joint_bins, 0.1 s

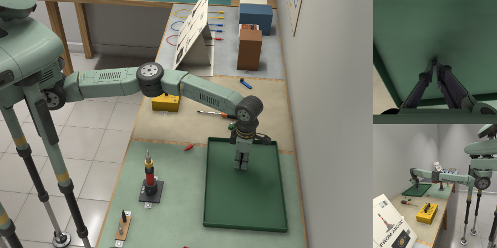R joints 44 98 97 41 79 92 -23, 523 -630 29, 0 0 -100, -88 -48 0, 8. Torso joints 611. Base. Camera -290 -1069 1038, 56 48 -67, 65 -76 0

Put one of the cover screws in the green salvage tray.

128 128 128 128 128 128 128 38 128 128 128 128
